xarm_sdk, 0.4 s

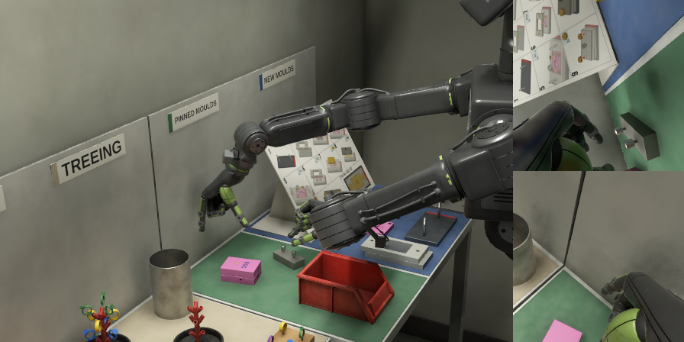R 647 -10 121, -20 21 -96, 97 -6 -22, 70, tips 15 -11 123, 15 105 124, 7 44 74, -10 40 66, -22 39 60. L 485 -70 75, 79 37 -50, -43 90 0, 16, tips 15 -25 125, 15 -68 125, 7 -43 74, -10 -40 66, -22 -39 60. Base. Camera 125 1388 847, 27 -89 -37, -96 -28 -4
right.set_servo_cartesian([646.7, -10.4, 121.3, -167.2, -11.4, 84.1])
right.set_gripper_position(624)
right.move_thumb(15.4, -11.4, 123.0)
right.move_index(15.4, 104.5, 123.8)
right.move_middle(6.6, 43.7, 73.7)
right.move_ring(-10.1, 40.4, 66.0)
right.move_little(-21.6, 38.9, 59.6)
left.set_servo_cartesian([484.9, -70.4, 74.7, -179.6, 60.3, -154.4])
left.set_gripper_position(137)
left.move_thumb(14.9, -25.1, 124.7)
left.move_index(15.3, -67.8, 125.3)
left.move_middle(6.5, -43.5, 74.0)
left.move_ring(-9.9, -40.2, 65.9)
left.move_little(-21.7, -39.2, 59.6)
base.move(0.0, 0.0, 0.0)

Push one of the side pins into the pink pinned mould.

right.set_servo_cartesian([646.6, -10.1, 121.2, -167.2, -11.4, 84.1])
right.set_gripper_position(627)
right.move_thumb(15.4, -11.2, 123.0)
right.move_index(15.3, 105.3, 124.1)
right.move_middle(6.6, 43.3, 73.3)
right.move_ring(-10.2, 40.4, 65.6)
right.move_little(-21.0, 39.0, 59.0)
left.set_servo_cartesian([484.8, -70.0, 64.3, -179.6, 60.2, -155.2])
left.set_gripper_position(140)
left.move_thumb(14.8, -24.9, 124.8)
left.move_index(15.2, -68.1, 125.3)
left.move_middle(6.6, -43.5, 73.7)
left.move_ring(-10.1, -40.3, 65.3)
left.move_little(-20.7, -39.1, 59.1)
